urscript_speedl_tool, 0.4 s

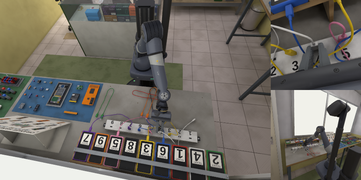R 74 861 256, -12 69 -71, -99 0 17, 15. Base. Camera 908, -7 84 54, 100 8 0

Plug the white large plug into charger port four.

speedl(in_tool([0.005, 0.000, -0.004, 0.01, 0.00, 0.00]), a=5)
rq_move(255)
set_base([0.000, 0.000, 0.000])
